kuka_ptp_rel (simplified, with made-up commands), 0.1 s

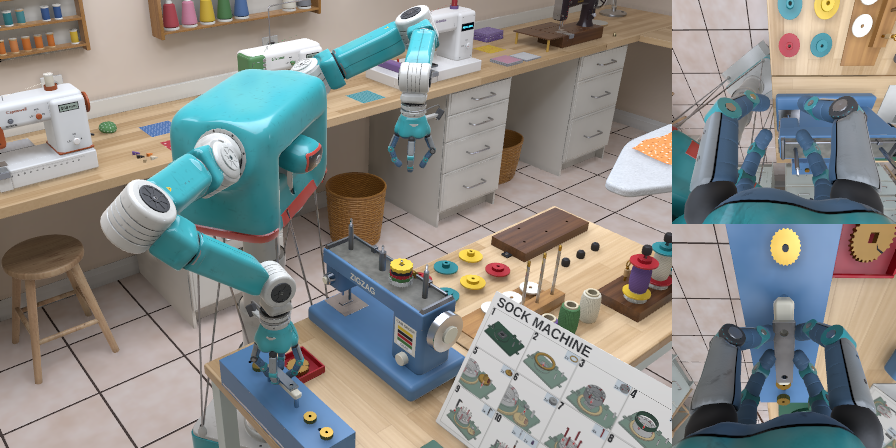R joints 35 103 -75 133 -111 51 -144, 240 -446 117, 1 -1 -100, 98 21 0, 27, tips 0 -20 122, 20 0 122, 0 20 123, -19 0 123. L joints 110 50 -87 114 -67 79 94, 367 107 363, 1 0 -100, 98 19 1, 41, tips 0 27 123, 28 0 124, 0 -27 123, -28 0 123. Torso joints 503. Base. Camera 702 -1425 1058, -29 83 -49, 95 33 0

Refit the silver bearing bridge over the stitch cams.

R: PTP_REL {A1 0.17, A2 0.29, A3 0.19, A4 0.29, A5 0.35, A6 0.19, A7 -0.07}
R: GRIP(12.1)
